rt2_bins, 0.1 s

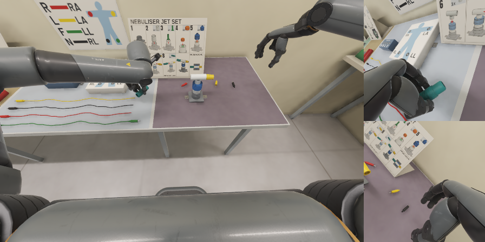R 600 -365 217, 0 -1 -100, 97 25 0, 58, tips 17 10 123, 27 83 125, 6 84 125, -13 40 67. L 600 185 67, -5 -9 -99, -55 -83 10, 20, tips 17 -26 123, 25 -63 125, 6 -63 125, -13 -41 59. Base. Camera 121 -3 483, 57 -2 -82, -4 -100 0

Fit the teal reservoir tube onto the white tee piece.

0 128 128 128 128 128 128 103 128 128 128 128 128 128 128 128 128 128 128 128 130 112 135 118 137 105 240 128 128 128 128 128 128 128 128 128 128 128 128 128 128 128
